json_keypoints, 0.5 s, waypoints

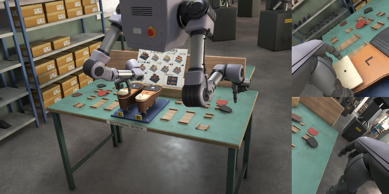R 306 -288 220, 16 0 -99, 97 19 15, 55, tips 15 -2 125, 25 94 126, 5 44 74, -11 40 66, -27 38 59. L 116 412 155, 7 5 -100, 22 -97 -3, 51, tips 15 -2 124, 25 -91 125, 5 -44 68, -12 -41 61, -27 -39 55. Base. Camera -995 -871 837, 66 64 -40, 67 -74 -7
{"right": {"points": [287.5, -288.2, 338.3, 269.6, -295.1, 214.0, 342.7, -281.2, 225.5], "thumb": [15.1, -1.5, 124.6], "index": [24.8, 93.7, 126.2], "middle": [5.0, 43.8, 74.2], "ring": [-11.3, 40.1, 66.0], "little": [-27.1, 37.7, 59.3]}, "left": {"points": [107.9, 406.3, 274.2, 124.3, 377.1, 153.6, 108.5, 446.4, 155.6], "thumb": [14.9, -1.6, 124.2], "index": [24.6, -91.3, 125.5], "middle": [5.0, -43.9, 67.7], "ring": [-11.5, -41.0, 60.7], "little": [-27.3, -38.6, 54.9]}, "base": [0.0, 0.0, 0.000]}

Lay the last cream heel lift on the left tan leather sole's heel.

{"right": {"points": [287.7, -288.2, 338.4, 269.9, -295.1, 214.1, 342.8, -281.2, 225.6], "thumb": [14.8, -2.2, 124.0], "index": [24.8, 93.6, 126.2], "middle": [5.0, 43.9, 73.5], "ring": [-11.4, 40.1, 66.1], "little": [-27.2, 38.1, 59.0]}, "left": {"points": [105.8, 407.5, 272.9, 120.7, 385.6, 152.6, 108.2, 440.3, 154.1], "thumb": [15.9, -7.7, 124.5], "index": [24.5, -85.2, 125.8], "middle": [5.0, -43.9, 68.4], "ring": [-11.4, -40.6, 60.9], "little": [-27.1, -38.7, 54.9]}}
